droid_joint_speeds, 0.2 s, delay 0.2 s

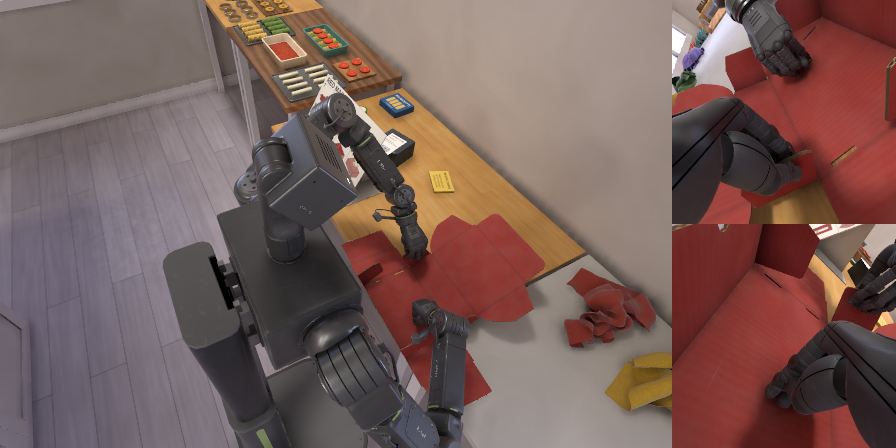R joints 19 35 -48 108 -123 59 147, 386 -47 832, 1 6 -100, 21 98 6, 0, tips 12 53 93, 18 34 102, 5 32 97, -11 42 102, -23 43 91. L joints 100 36 -141 98 -29 19 93, 466 123 888, 8 0 -100, 1 100 1, 0, tips 13 -33 104, 17 -42 105, 5 -43 104, -11 -44 102, -24 -43 93. Torso joints 791. Base. Camera -66 -405 1884, 30 57 -77, 89 -46 1

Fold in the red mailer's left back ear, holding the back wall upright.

[0.00, 0.00, 0.00, 0.00, 0.00, 0.00, 0.00, 1.00, -0.007, 0.004, 0.008, 0.005, -0.002, -0.001, 0.000, 0.000, 0.000, 0.000, 0.000, 0.000, 0.000, 0.000, 0.000, -0.01, 0.01, 0.01, 0.00, -0.04, 0.00, 0.03, 1.00, 0.000, 0.000, 0.000, 0.000, 0.000, 0.000, 0.000, 0.000, 0.000, 0.000, 0.000, 0.000, 0.000, 0.000, 0.000, 0.001, 0.000, 0.000, 0.00]
